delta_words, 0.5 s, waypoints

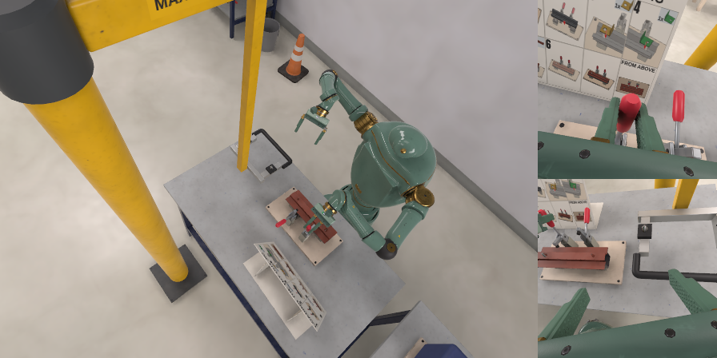R 334 1218 905, -38 75 -55, -82 0 58, 106. L 349 1358 477, -63 58 -52, -64 0 77, 22. Base. Camera 1566, 11 88 47, 99 -12 0

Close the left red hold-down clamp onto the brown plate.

R right 0 tipaway 0 L right 30 down 1 away 25 tipnear 5 cw 1 tipleft 6 close 21 B500500500
